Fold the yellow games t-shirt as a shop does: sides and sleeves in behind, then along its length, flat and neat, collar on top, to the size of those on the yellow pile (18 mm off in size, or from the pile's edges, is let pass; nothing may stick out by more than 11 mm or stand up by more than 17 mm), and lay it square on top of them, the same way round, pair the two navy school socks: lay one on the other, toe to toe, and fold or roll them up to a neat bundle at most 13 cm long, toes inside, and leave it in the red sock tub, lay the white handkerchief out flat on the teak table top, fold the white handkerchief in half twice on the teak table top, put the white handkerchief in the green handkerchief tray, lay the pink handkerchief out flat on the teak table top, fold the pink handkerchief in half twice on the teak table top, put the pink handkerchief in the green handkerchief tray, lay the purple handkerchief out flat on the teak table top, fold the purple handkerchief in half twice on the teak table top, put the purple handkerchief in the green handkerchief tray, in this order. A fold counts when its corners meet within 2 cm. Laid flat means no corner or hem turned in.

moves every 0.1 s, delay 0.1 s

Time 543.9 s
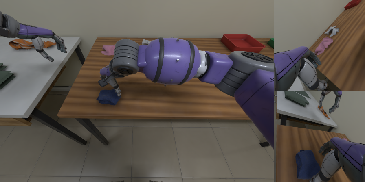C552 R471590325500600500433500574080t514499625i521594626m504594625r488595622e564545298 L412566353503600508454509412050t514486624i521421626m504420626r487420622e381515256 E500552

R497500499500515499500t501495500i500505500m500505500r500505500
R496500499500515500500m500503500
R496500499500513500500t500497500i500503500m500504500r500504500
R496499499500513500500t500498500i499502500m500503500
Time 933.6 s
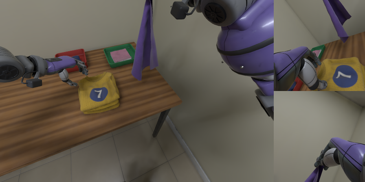C552 R506516352458557570471418549000t507553622i520539621m502557630r487547622e591554284 L437582332511597520452523415049t515485624i521421625m504421625r487421621e376541242 E500552

hold
hold
hold
hold
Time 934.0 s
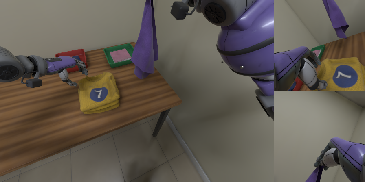C552 R506516352458557570471418549000t507553622i520539621m502557630r487547622e591554284 L437582332511597520452523415049t515485624i521421625m504421625r487421621e376541242 E500552

hold
hold
hold
hold
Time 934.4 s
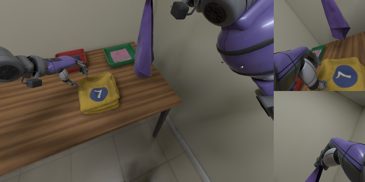C552 R506516352458557570471418549000t507553622i520539621m502557630r487547622e591554284 L437582332511597520452523415049t515485624i521421625m504421625r487421621e376541242 E500552

hold
hold
hold
hold
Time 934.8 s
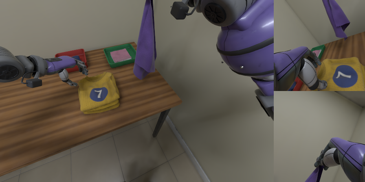C552 R506516352458557570471418549000t507553622i520539621m502557630r487547622e591554284 L437582332511597520452523415049t515485624i521421625m504421625r487421621e376541242 E500552

hold
hold
hold
hold
